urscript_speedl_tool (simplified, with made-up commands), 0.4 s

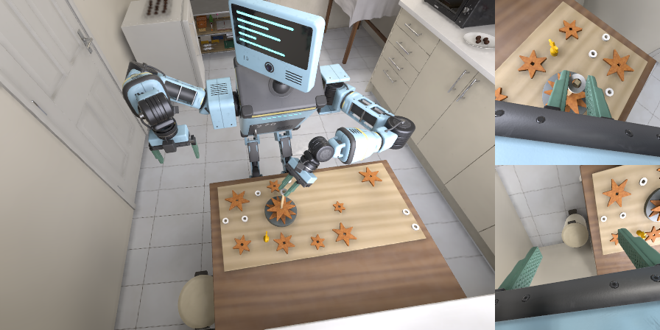R -260 617 475, 0 100 0, 99 0 14, 110. L 104 798 437, -58 73 -37, -54 -1 84, 24. Base. Camera 1769, -4 82 57, 100 5 0

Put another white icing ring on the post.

right: speedl(in_tool([0.000, 0.000, 0.000, 0.00, 0.00, 0.00]), a=5)
right: rq_move(0)
left: speedl(in_tool([-0.117, -0.001, 0.124, 0.00, 0.00, 0.00]), a=5)
left: rq_move(202)
set_base([0.000, 0.000, 0.000])
